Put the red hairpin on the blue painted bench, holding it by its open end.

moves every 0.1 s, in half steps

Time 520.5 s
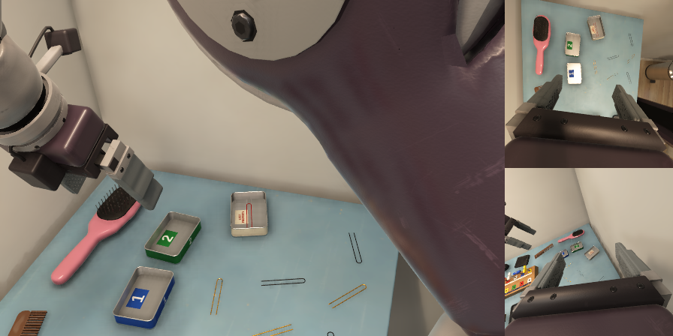C538 R544563393424550542553509584094e603473339 L462590361526590535590490458094e483488310

R502498499 L502498499
R502504499 L502502499
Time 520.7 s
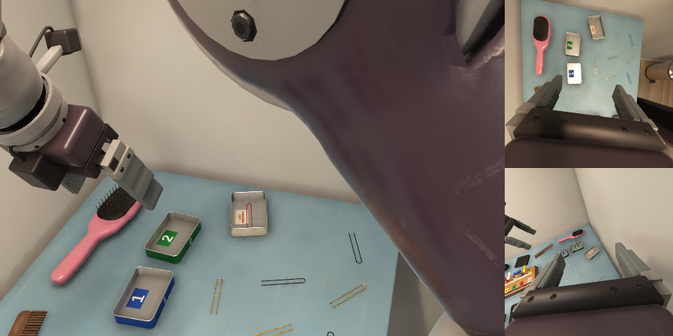C538 R544563393424550542553509584094e603473339 L462590361526590535590490458094e483488310

R502516499e500518502 L502516499e500518500
R502530499e500534500 L502532499e500536500
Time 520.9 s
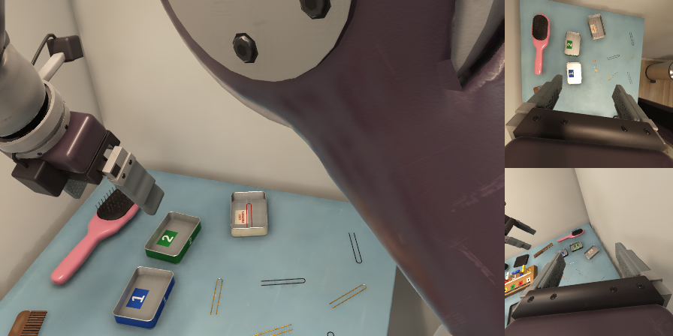C538 R544566393424550542553509584094e603474339 L462593361526590535590490458094e483489310

R502544499e500546502 L502544499e500546502
R502552499e496550507 L500550498e497550503
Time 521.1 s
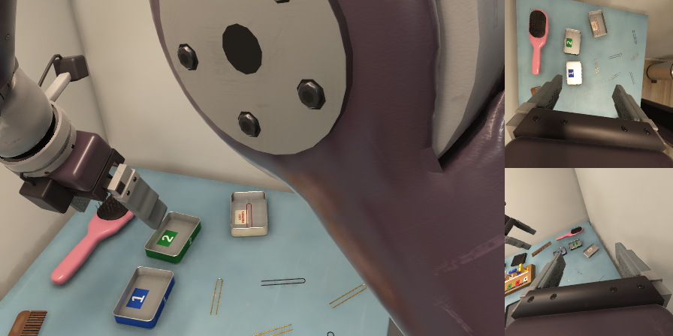C538 R544571393424550542553509584094e603479339 L462599361526590535590490458094e483495310

R502546499e497548505 L500546498e498546501
R500538498e500542500 L502538499e500542500
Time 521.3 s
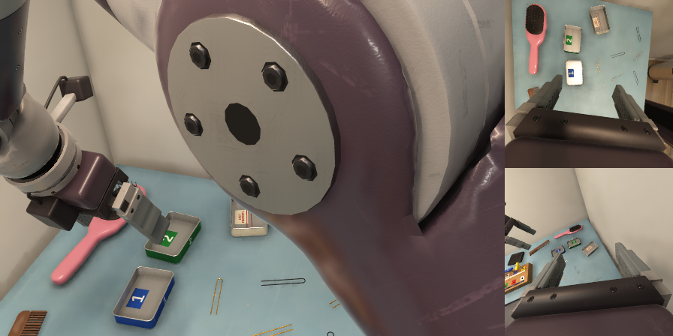C538 R544577393424550542553509584094e603485340 L462604361526590535590490458094e482500310

R502538499e500542500 L502538499e500542500
R502538499e500542500 L502538499e500542500
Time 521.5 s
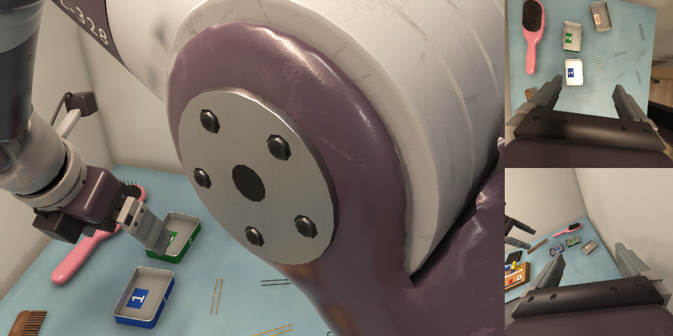C538 R544581393424550542553509584094e603489340 L462609361526590535590490458094e483504310

R502528499e504536493 L502528499e502536499
R502514499e504520493 L502512499e503520497
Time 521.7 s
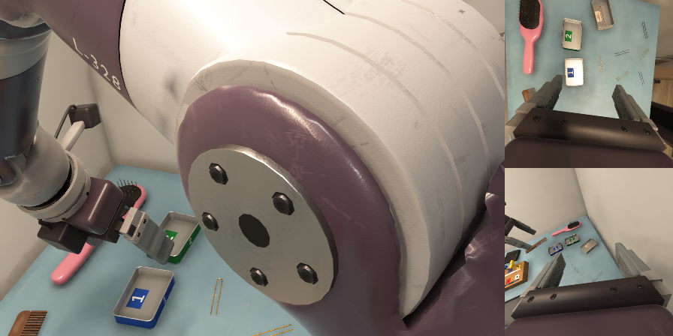C538 R544584393424550542553509584094e603493339 L462612361526590535590490458094e483508310

hold
hold
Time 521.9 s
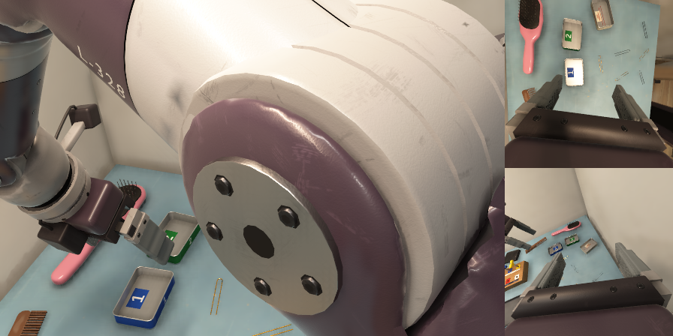C538 R544584393424550542553509584094e603494338 L462611361526590535590490458094e483509310

hold
L500500500
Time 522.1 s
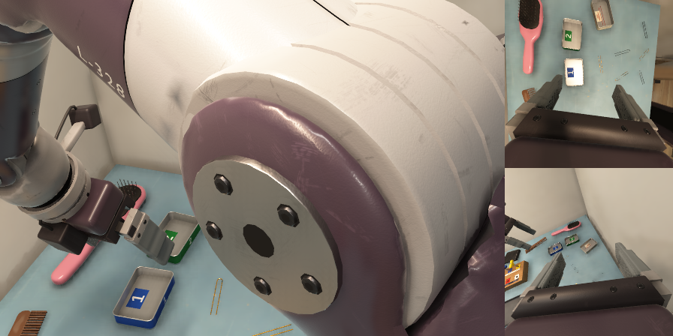C538 R544584393424550542553509584094e603494339 L462611361526590535590490458094e483509310

hold
L505500503501506504500
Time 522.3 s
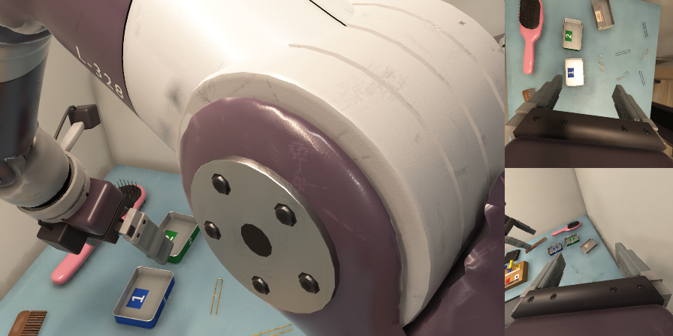C538 R544584393424550542553509584094e603494339 L462611361526590535590490457094e483509310

L510500509502514507500
L515500514501524511500
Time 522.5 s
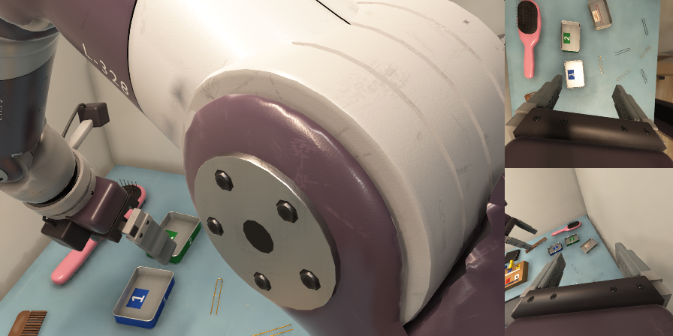C538 R544584393424550542553509584094e603494339 L463612363526591534587494451094e484509311

L518502519502532515500
L519504521504534516500
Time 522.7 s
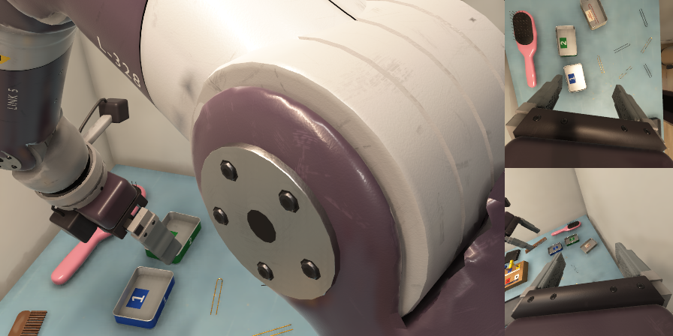C538 R544584393424550542553509584094e603494339 L465612365524592531580499440094e485509313

L519504523504534516500
L519502523504534516500
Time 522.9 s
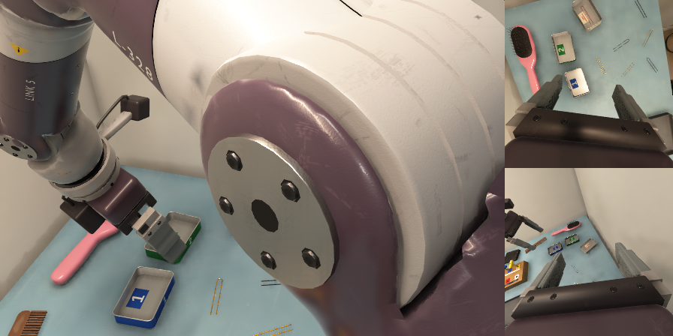C538 R544584393424550542553509584094e603494339 L467613368523593530571505430094e487510315

L519502521502534515500
L519502521502532515500
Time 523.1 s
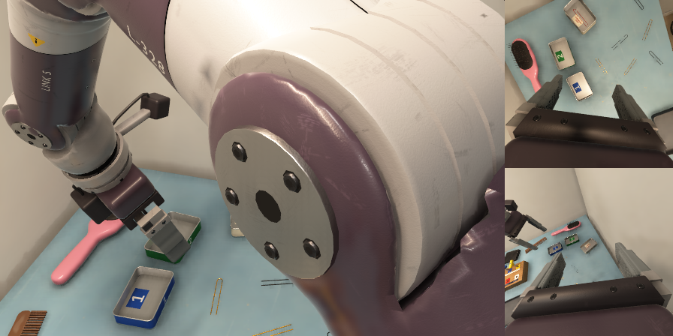C538 R544584393424550542553509584094e603494339 L469613371521594527561509421094e488510317

L519504523504534516500
L519504523504534516500
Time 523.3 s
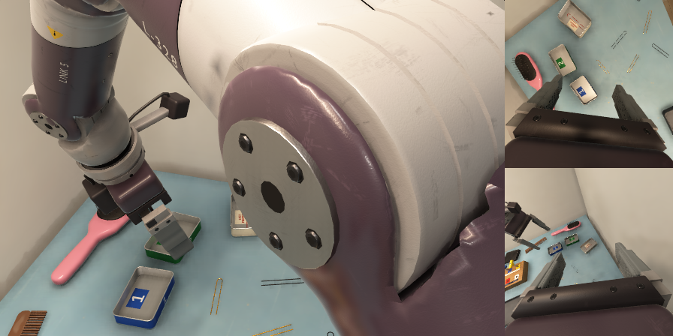C538 R545584393424550542553509584094e603494339 L471614373519595526549514414094e490511319

L517504521504534516500
L519502521504534517500
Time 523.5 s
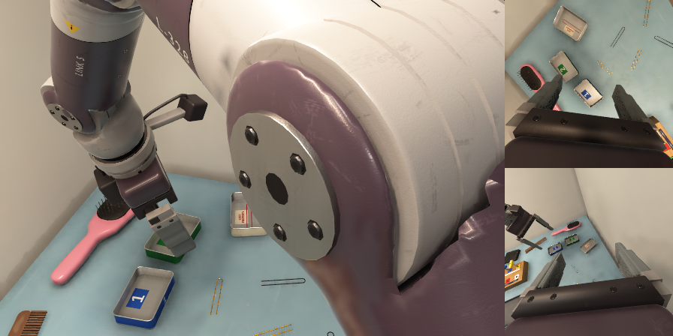C538 R544584393424550542553509584094e603494339 L473615376517595525537518409094e492511321

L519504523504534517500
L517504523502532515500
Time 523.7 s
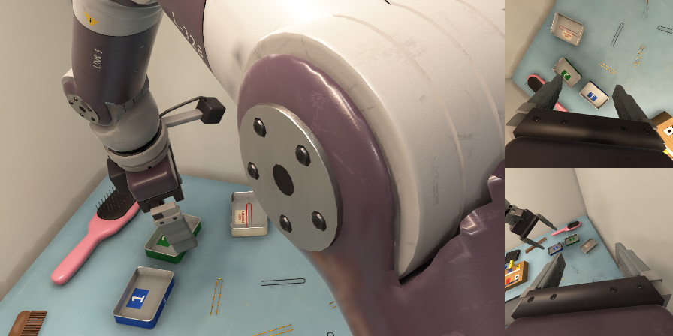C538 R545584393424550542553509584094e603494339 L475615379514596524523521405094e494511322

L517504523502532515496
L517504521504534516500
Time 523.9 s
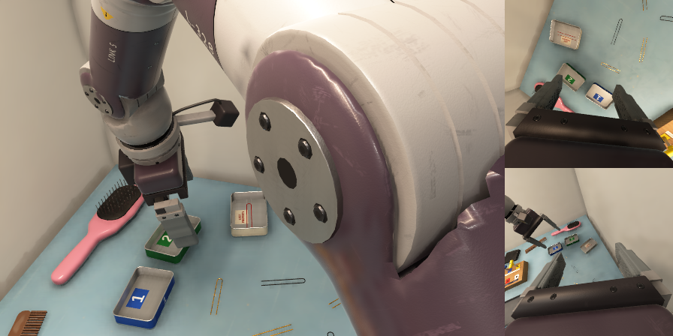C538 R545584393424550542553509584094e603494338 L477616381511597524509523403090e496512324

L517504521504534516491
L517504523504534516500
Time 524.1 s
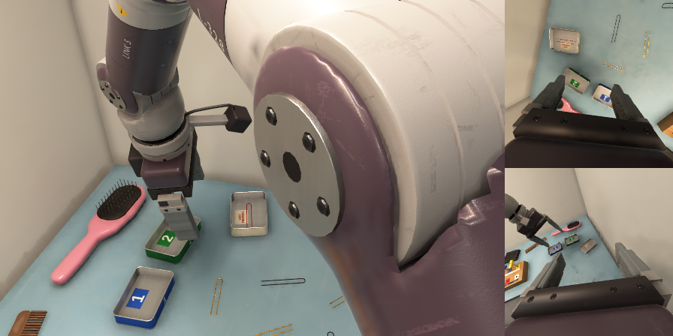C538 R545584393424550542553509584094e603494338 L478617384508597524495524403085e498513326

L519506523504534516496
L519506523504534516500
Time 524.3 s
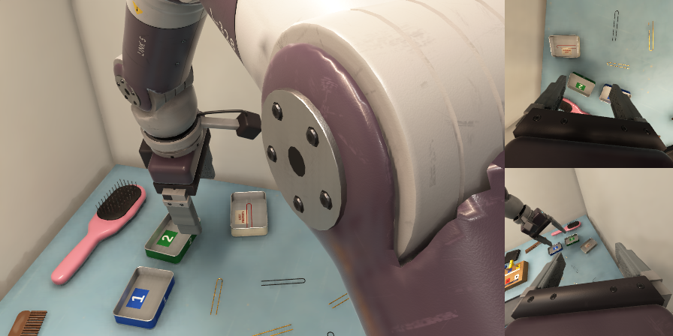C538 R545584393424550542553509584094e603494338 L480618387506597524481525405081e500514327

L517504523502532515496
L517504523502534515500
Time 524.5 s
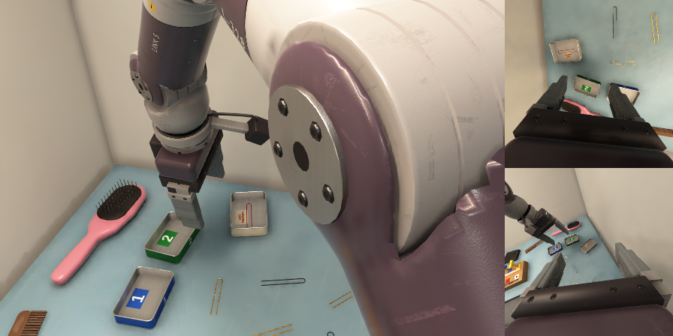C538 R545584393424550542553509584094e603494338 L482618389503597524467524409077e501514329

L517506523504534516495
L517508523504534516500
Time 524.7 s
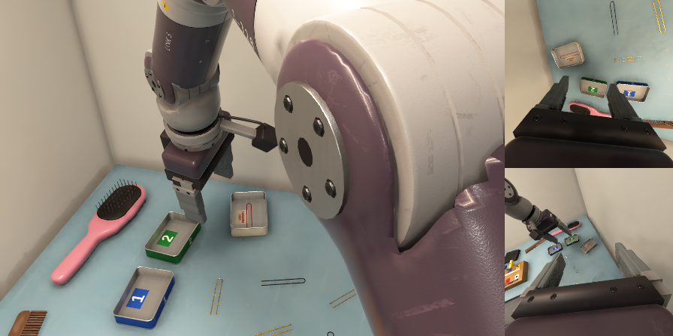C538 R545584393424550542553509584094e603494338 L484619392501597525454523414072e503515331

L516506525504534516496
L517506523504534516500
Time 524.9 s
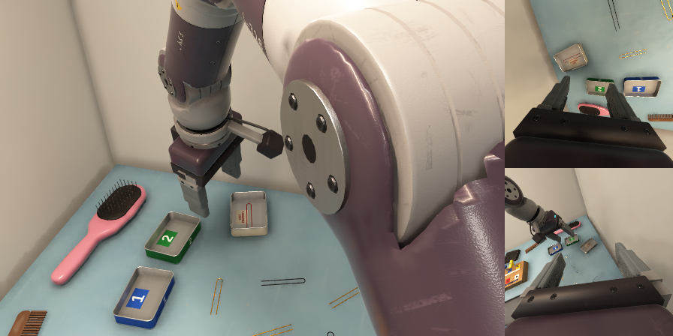C538 R545584393424550542553509584094e603494338 L486620395499596527442521422068e505517332

L517508523504534516495
L517508523504532516500
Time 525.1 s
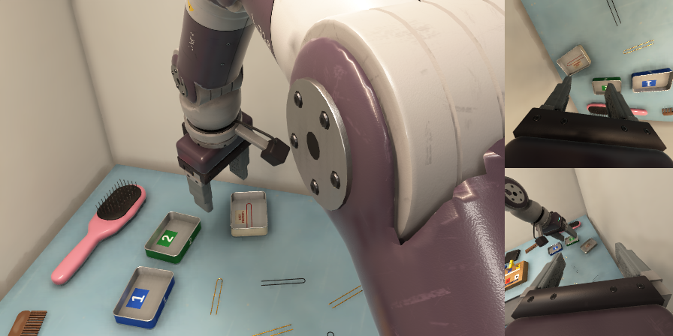C538 R545584393424550542553509584094e603494338 L487621398497596528431518430063e506518333

L517508523504534516496
L517508521504534516500
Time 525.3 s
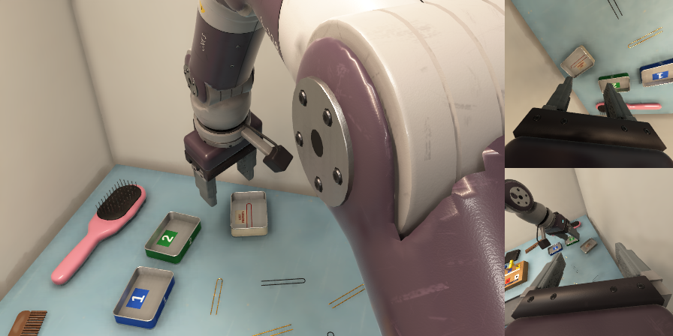C538 R545584393424550542553509584094e603494338 L489622400495595530421515440059e508519335

L517510521504534517497
L517510523504534517500
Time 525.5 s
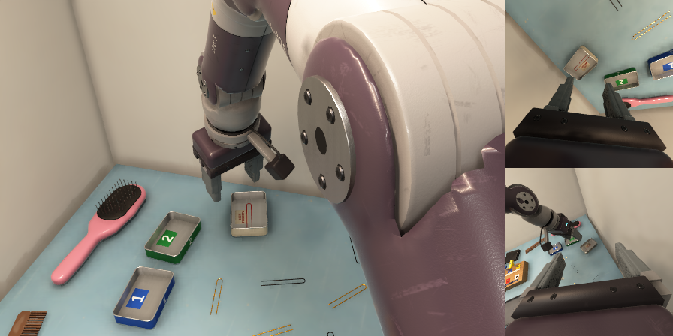C538 R545584393424550542553509584094e603494338 L491624403492594532413510451056e510521336

L517510523504534516500
L517512523502534515500
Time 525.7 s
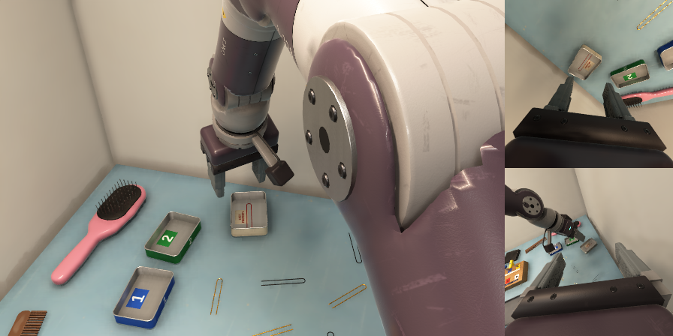C538 R545584393424550542553509584094e603494338 L493625406491593534407505463056e511522337

L515512520502534515500
L515512520504534516500
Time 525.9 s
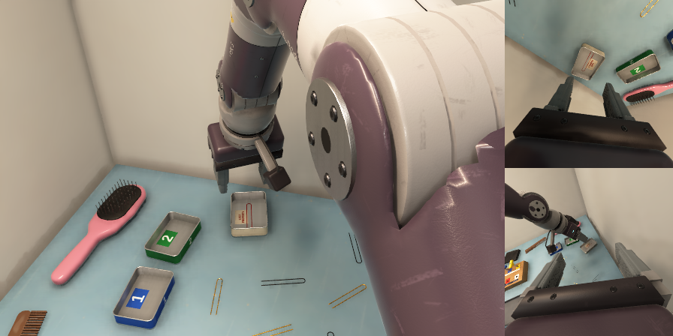C538 R545584393424550542553509584094e603494338 L495627408491593536403500476056e512524339

L515514520504532516500
L514512518505528514500
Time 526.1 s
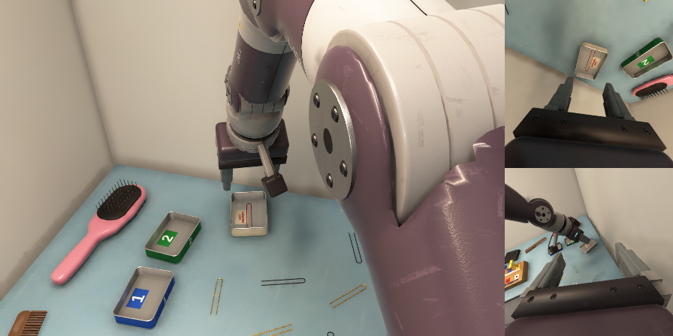C538 R545584393424550542553509584094e603494338 L496629411490591539401494488056e513526340

L511508513504522509500
L505504505501512504500
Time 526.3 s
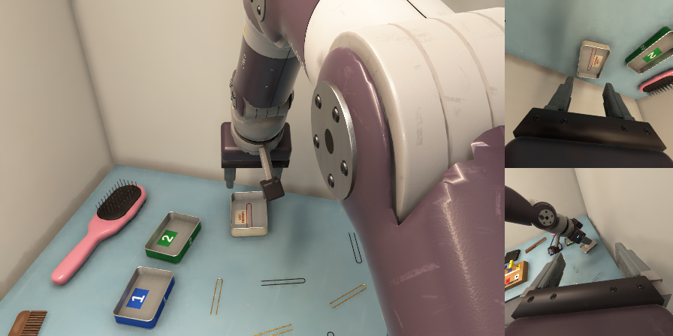C538 R545584393424550542553509584094e603494338 L497630412490591540401491495056e514528341

L502500500501504502500
L500498498
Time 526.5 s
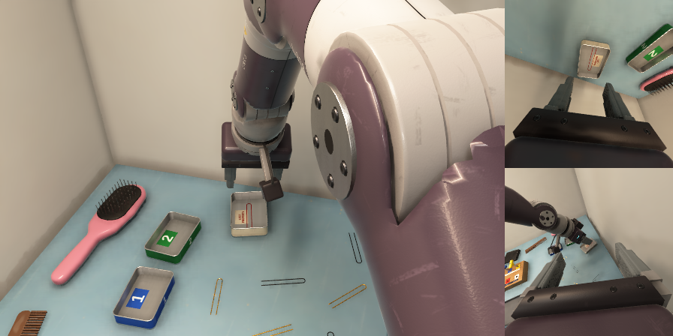C538 R545584393424550542553509584094e603494338 L497630412490591541401490496056e514528341

hold
hold
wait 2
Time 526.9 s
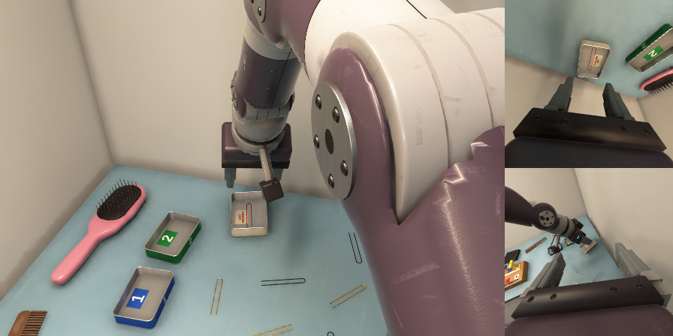C538 R545584393424550542553509584094e603494338 L497630412490591541401491496056e514528341

L501496496
hold
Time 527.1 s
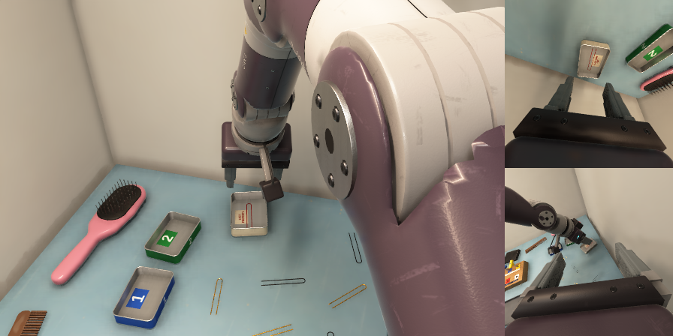C538 R545584393424550542553509584094e603494338 L497629412490591541401491496056e514528341

hold
hold
L496514491486500497463
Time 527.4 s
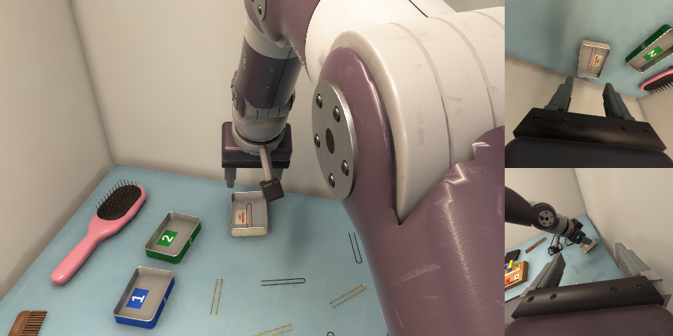C538 R545584393424550542553509584094e603494338 L497629412490591541401491496056e514528340

L491530485471500493500
L492536483465500491500
